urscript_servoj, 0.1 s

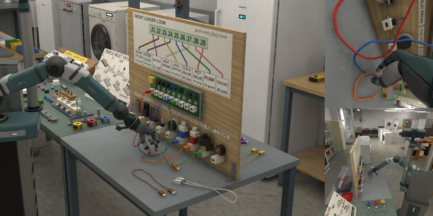R joints -83 59 75 0 -44, 164 728 38, 45 22 -87, -44 90 0, 10, tips 15 29 124, 15 65 125, 6 44 74. Torso joints 668. Base. Camera 2286 464 995, -93 14 -33, 15 99 -1
servoj([-1.4449, 1.0246, 1.3145, -0.0040, -0.7620])
rq_move(228)
set_thumb([0.015, 0.029, 0.124])
set_index([0.015, 0.065, 0.125])
set_middle([0.006, 0.044, 0.074])
set_torso([0.668])
set_base([0.000, 0.000, 0.0000])

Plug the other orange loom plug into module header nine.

servoj([-1.4467, 1.0689, 1.2831, -0.0209, -0.7658])
set_thumb([0.015, 0.029, 0.125])
set_middle([0.006, 0.043, 0.074])
